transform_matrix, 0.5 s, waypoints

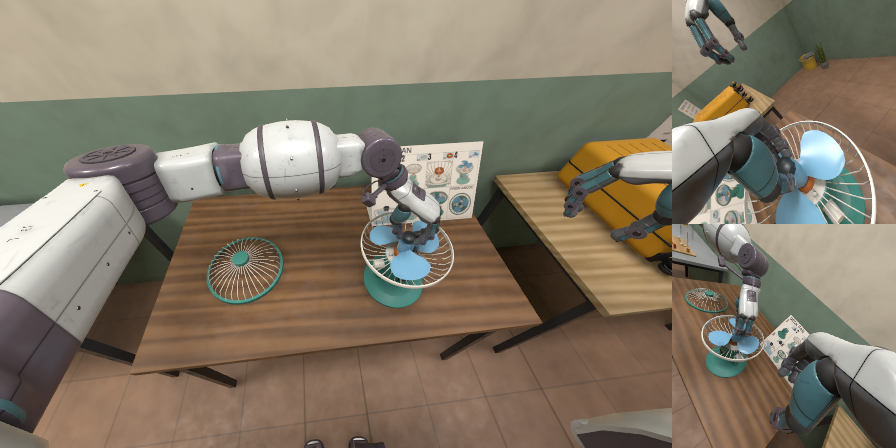R 425 -512 421, 0 1 -100, 87 49 0, 54, tips 21 21 153, 34 95 155, 9 95 154. L 533 -223 256, 2 -1 -100, 29 96 0, 22, tips 22 -37 153, 33 -80 154, 9 -79 154. Camera 169 -5 760, 64 -5 -77, -7 -100 0
right matrix: -0.491 0.871 0.000 0.425 0.871 0.491 0.009 -0.512 0.008 0.004 -1.000 0.421; gripper: 0.054; thumb: 0.021 0.021 0.153; index: 0.034 0.095 0.155; middle: 0.009 0.095 0.154
left matrix: -0.958 0.287 0.022 0.533 0.287 0.958 -0.009 -0.223 -0.023 -0.002 -1.000 0.256; gripper: 0.022; thumb: 0.022 -0.037 0.153; index: 0.033 -0.080 0.154; middle: 0.009 -0.079 0.154

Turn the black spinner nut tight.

right matrix: -0.497 0.868 0.005 0.426 0.868 0.497 0.013 -0.512 0.009 0.011 -1.000 0.421; index: 0.034 0.094 0.155
left matrix: -0.332 0.943 0.014 0.533 0.943 0.332 -0.010 -0.223 -0.014 0.010 -1.000 0.257; gripper: 0.008; thumb: 0.022 -0.049 0.149; index: 0.032 -0.074 0.153; middle: 0.009 -0.073 0.152
